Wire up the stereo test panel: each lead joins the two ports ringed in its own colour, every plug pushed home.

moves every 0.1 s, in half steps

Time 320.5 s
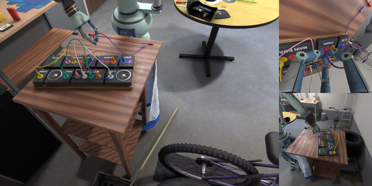C551 R434625438546585476575448460007t500488644i509505645m490505645e444525517

R536538440
R525536445
R519532451m521495488
R510526461t500511495i483490489m517491489
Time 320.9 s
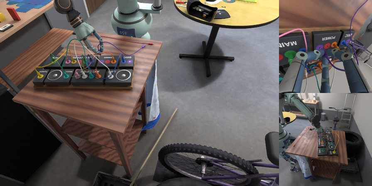C551 R440633427546585476575448460007t500488645i509505645m490505645e444532508

R506520470
R503512484m518491489
Rm518491489
R500500500t500511494i482491489
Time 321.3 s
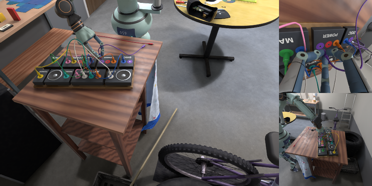C551 R440635423546585476575448460007t500488645i510505645m490504645e444535504

hold
hold
hold
R500508500500502506500
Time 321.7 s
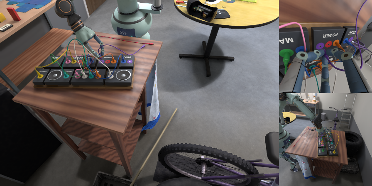C551 R440635423546586476575448459006t500488645i510505645m490504645e444535505

R502516500499502510500
R502514498500502506500
R500510498
R500510500
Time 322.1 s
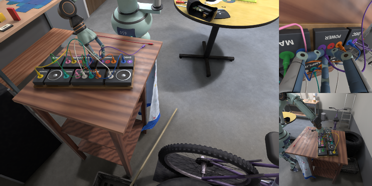C551 R440638423542587475577451459006t500488645i510505645m490504645e444535504

R500508500
R500506500
hold
hold
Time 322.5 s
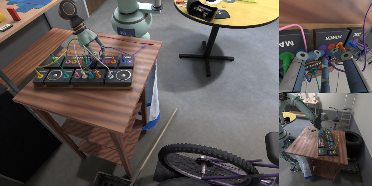C551 R440639423542587475577451459006t500488645i510505645m490504645e444535504

hold
hold
R500508500502500500500t500513493i479488486m521489486
R500514500t500520487i471484477m529485477
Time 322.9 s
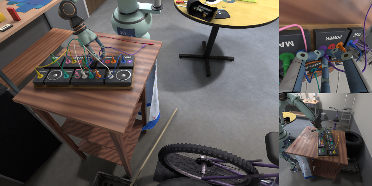C551 R440639423542587475577451458006t500489644i510505645m490505645e444535504

R500516500t500520487i470483476m530484476
R500518500
R500520500
R502522498
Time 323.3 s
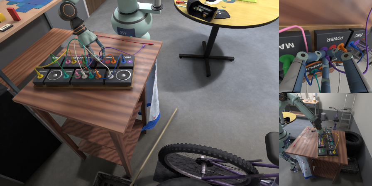C551 R440641423542587475577451459004t500491643i509506645m491505645e444536503

R502520498
hold
hold
hold
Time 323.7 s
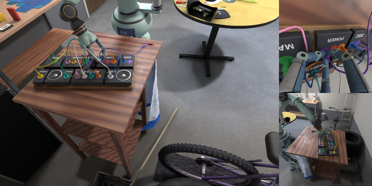C551 R440641423542587475577451458004t500492642i509506645m491506645e444536503

R500506500t500515491i473484479m527484479
R500500500t500505497i486491490m514492490
Rt500493503i502501499m498501499
R498496500t500489504i508505501m492505501
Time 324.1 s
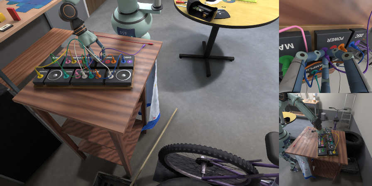C551 R440641423542587476577451458010t500488644i511506645m489506645e444536503

R498472502t500489504i508505502m492505502
R498442502t500491503i507504502m492505502
R500420506t500498501i503501501m497502501
R502410508t500501500
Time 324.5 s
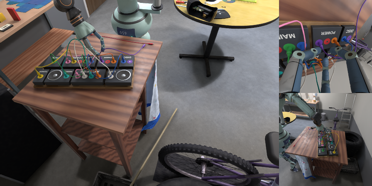C551 R440627424542587475577451458027t500478647i518510647m481511647e446531508

R505412510t500502499i499500500m501499500
R507424510
R506454506
hold
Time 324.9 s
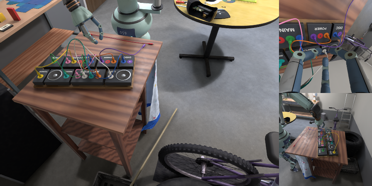C551 R441614426542587475577452458024t500480647i517510647m482510647e449525514

R500500498
hold
R502500500502502500500t500501500i498499500m501500500
R506500504510514503500t500504499i494496498m506497498
